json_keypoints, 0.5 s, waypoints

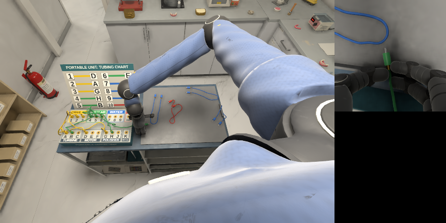R 582 -80 16, 12 -5 -99, -92 37 -13, 0, tips 0 -13 159, 15 9 161, -15 9 161. Base. Head -25 58. Camera 120 -35 899, 47 -22 -85, -43 -90 0
{"arm": {"points": [567.1, -73.4, 134.7, 591.1, -83.5, 17.1, 572.7, -76.0, 14.5], "thumb": [0.0, -13.5, 159.4], "index": [15.2, 9.3, 160.9], "middle": [-15.2, 8.8, 160.5]}, "base": [0.0, 0.0, 0.000], "head": [-0.441, 1.017]}

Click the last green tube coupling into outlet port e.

{"arm": {"points": [567.2, -73.4, 134.7, 591.2, -83.5, 17.1, 572.7, -76.0, 14.4], "thumb": [0.0, -3.3, 153.2], "index": [15.2, 0.0, 156.1], "middle": [-15.2, 0.1, 155.7]}, "base": [0.1, 0.0, 0.000], "head": [-0.439, 1.017]}
